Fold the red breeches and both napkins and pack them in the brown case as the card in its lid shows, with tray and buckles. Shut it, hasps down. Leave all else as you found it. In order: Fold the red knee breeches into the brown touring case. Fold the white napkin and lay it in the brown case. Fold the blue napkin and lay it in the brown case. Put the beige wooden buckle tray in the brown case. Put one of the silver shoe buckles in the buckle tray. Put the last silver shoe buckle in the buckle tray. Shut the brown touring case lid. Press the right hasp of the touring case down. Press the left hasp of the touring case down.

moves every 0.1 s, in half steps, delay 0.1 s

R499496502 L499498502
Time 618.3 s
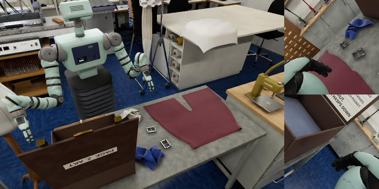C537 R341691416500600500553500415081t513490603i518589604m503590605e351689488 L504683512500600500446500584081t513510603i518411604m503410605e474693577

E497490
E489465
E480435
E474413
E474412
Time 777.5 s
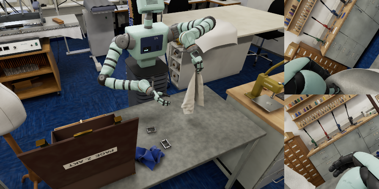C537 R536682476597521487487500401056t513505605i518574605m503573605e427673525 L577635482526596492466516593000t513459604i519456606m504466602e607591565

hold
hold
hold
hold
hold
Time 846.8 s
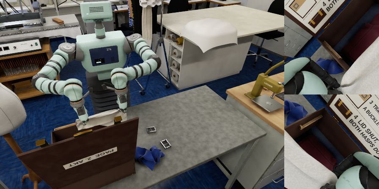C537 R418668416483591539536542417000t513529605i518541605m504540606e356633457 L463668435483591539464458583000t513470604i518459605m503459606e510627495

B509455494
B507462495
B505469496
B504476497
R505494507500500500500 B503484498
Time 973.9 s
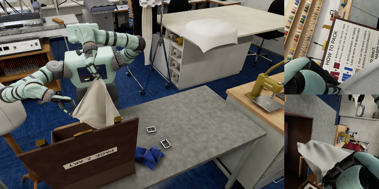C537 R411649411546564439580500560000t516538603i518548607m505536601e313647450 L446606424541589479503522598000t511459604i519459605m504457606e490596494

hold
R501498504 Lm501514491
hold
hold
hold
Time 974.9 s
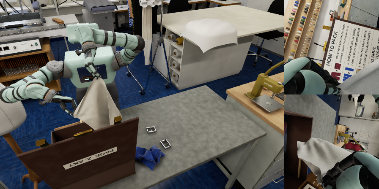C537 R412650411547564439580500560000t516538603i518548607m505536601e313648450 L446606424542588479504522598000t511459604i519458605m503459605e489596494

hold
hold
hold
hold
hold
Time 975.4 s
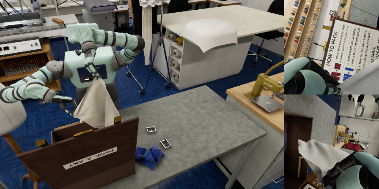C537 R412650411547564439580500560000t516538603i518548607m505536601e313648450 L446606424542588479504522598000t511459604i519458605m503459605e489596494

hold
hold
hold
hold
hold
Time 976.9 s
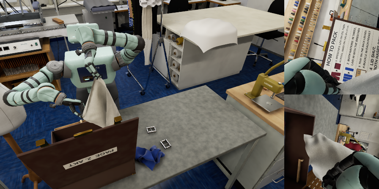C537 R420657414547562437580500560000t516538603i518548607m505535600e317652448 L446606424542588479504522598000t511459604i519458605m503459605e489596494

hold
Rt502526483i497474486m499499499
Rt499510494i498488493m499507502
R502498502t498490501i499504498m500516504
Rt498481503i500509499m500520506
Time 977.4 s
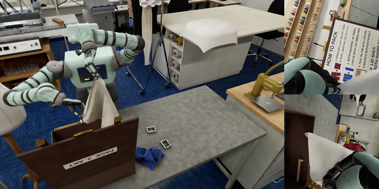C537 R420657414547562437580500560000t515539602i518550606m504536600e317652448 L446606424542588479504522598000t511459604i519458605m503459605e489596494

Rt498478503i500509499m500520505
Ri500507500m500515503
Rt499495500i500502500m500506501
Rt500501500m500501500
Rt500502500
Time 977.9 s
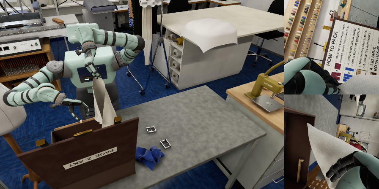C537 R420657414547562437580500560028t513519604i518559605m504560606e317652448 L446606424542588479504522598000t511459604i519458605m503459605e489596494

hold
hold
hold
hold
R502496502
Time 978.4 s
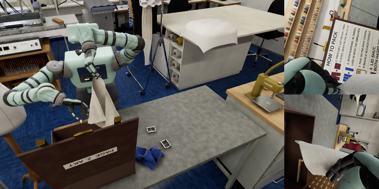C537 R420657414547562437580500560025t513521604i518558605m504559605e317652448 L446606424542588479504522598000t511459604i519458605m503459605e489596494

hold
hold
hold
R493494503502504502500t500497500i500503500m500502500
R481488505506510503500t500491500i500508500m500508500
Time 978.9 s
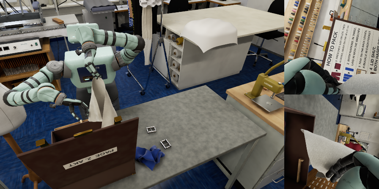C537 R420657414547562437580500560026t513521604i518558605m504559605e317652448 L446606424542588479504522598000t511459604i519458605m503459605e489596494

R466482507509514506500t500492500
R459480505513518508500
R457478505515524509500i500502500
R463480504517526509500
R474486500521524508500
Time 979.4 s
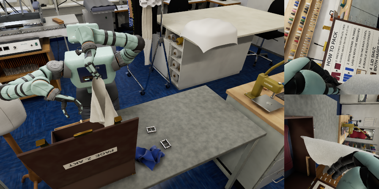C537 R409653415531571437590500544041t513512604i518566605m504567605e311644452 L446606424542588479504522598000t511459604i519458605m503459605e489596494

R484490497524524504500
R490492498524524504500
R492492499524524504500
R492492499526524502500
R492492499524522502500
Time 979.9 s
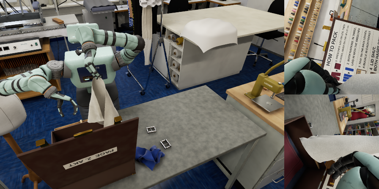C537 R404652414515586450598496522042t513512604i518566605m504567605e311637453 L446606424542588479504522598000t511459604i519458605m503459605e489596494

R492494499524522502500
R494494499524524502500
R496494499524524502500
R498494500524524502500
R498494500524524502500
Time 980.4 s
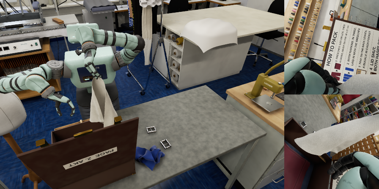C537 R402651413504595470600495498042t513512604i518566605m504567605e313633452 L446606424542588479504522598000t511459604i519458605m503459605e489596494

R498496500524522502500
R500496500524522502500
R500494500524522500500
R500496498523522496500
R500498498522522489500
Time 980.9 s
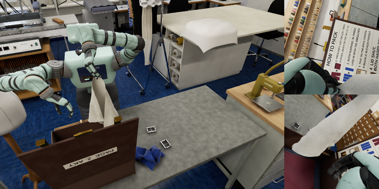C537 R401651413500600494597499475042t513512604i518566605m504567605e316629451 L446606424542588479504522598000t511459604i519458605m503459605e489596494

R500500500523522486500
R500502500523520486500
R500504500522520488500
R500504498522522488500
R502504498523522486500
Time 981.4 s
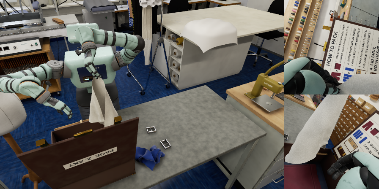C537 R401653413513598515589495455042t513512604i518566605m504567605e314630452 L446606424542588479504522598000t511459604i519458605m503459605e489596494

R502506500523520486500
R500506500522520488500
R500506500522520488500
R502508500523520486500
R502508500523522486500e491504505
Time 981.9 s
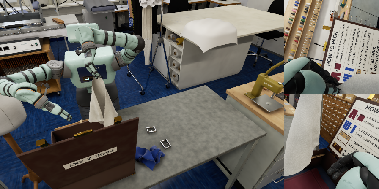C537 R402655413530590532578496437042t513512604i518566605m504567605e312633453 L446606424542588479504522598000t511459604i519458605m503459605e489596494

R502508498523520486500
R502508500521518483500
R502508500520516479500
R504510501520514477500
R506512501518514475500
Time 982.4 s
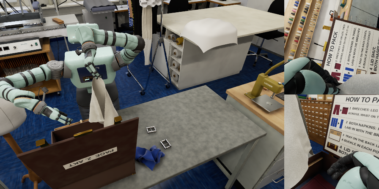C537 R403657412551575543565499424042t513512604i518566605m504567605e308636455 L446606424542588479504522598000t511459604i519458605m503459605e489596494

R506512499518514475500
R508512499518514475500
R510514502518514475500
R510512502516512476500
R508512501513510482500
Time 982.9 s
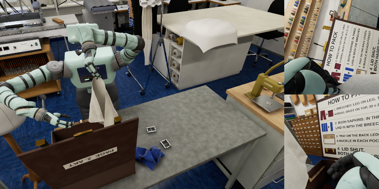C537 R405661411572552546554499416042t513512604i518566605m504567605e304644457 L446606424542588479504522598000t511459604i519458605m503459605e489596494

R506508503511508486500
R506504503508506489500
R504500503
hold
hold
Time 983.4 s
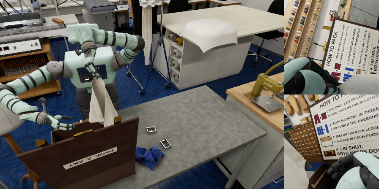C537 R407663411579541545550500413042t513512604i518566605m504567605e303649458 L446606424542588479504522598000t511459604i519458605m503459605e489596494

L502496502500504498500
L502496502501508496500
L501496504501512496500
L501496504501518496500
L502496502501522494500
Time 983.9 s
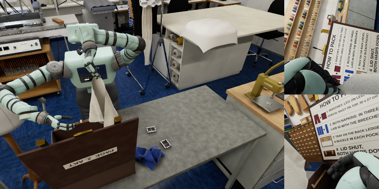C537 R407663411579541545550500413042t513512604i518566605m504567605e303649458 L446605424542587476512521597000t511459604i519458605m503459605e490597494

L500496502503524492500
L500494502503526492500
L501494504501526492500
L501496504501526494500
L502496502503526494500
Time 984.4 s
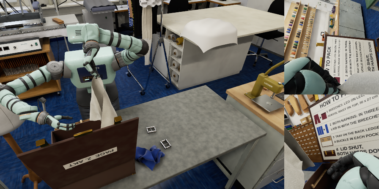C537 R407663411579541545550500413042t513512604i518566605m504567605e303649458 L446605424542585467536517592000t511459604i518459605m503459605e494601493

L502496502503526492500
L502496502503526492500
L501494504503526492500
L502496502501524492500
L502496502501524494500
